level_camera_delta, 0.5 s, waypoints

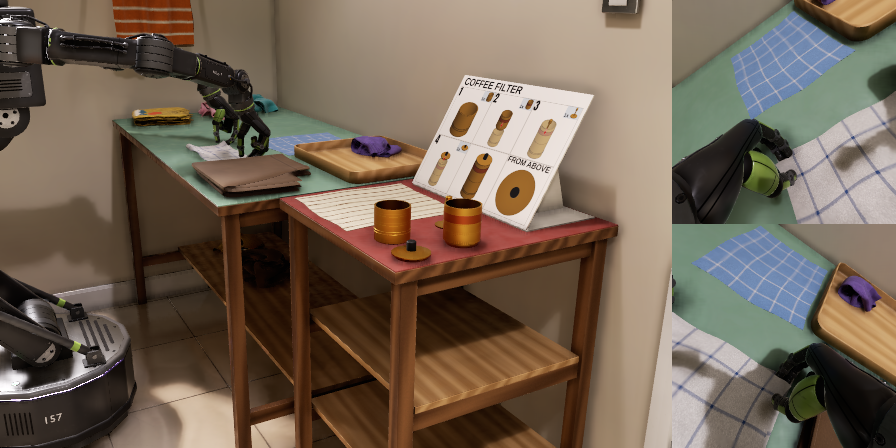R -260 442 1985, -33 94 -1, 85 30 44, 19, tips 15 30 124, 24 64 125, 6 63 125, -10 40 66, -21 39 59. L -363 442 2192, -19 95 -25, -85 -29 -44, 19, tips 15 -30 124, 23 -63 125, 7 -64 125, -10 -40 66, -21 -39 59. Base. Camera 1243, 0 31 95, 100 1 0

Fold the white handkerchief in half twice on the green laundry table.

R506462487502500499518t500490500i500509500m500510500r500500500l501500500 L507464492499499497517t500509500i500490501m500491500r500500500l500500500
